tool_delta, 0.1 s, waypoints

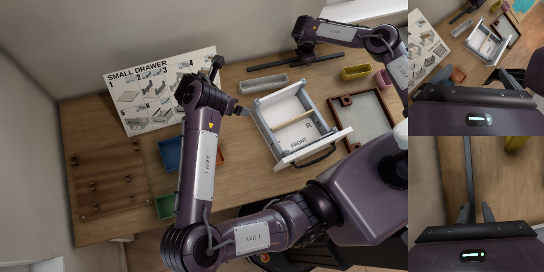R 465 1223 781, 33 94 9, 25 0 -97, 28. L 77 823 386, 47 84 26, 77 -26 -58, 110. Base. Camera 1261, 1 94 33, 100 -1 0

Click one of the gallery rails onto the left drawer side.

R504500500501498500506 L500500500500501500500 B500500500
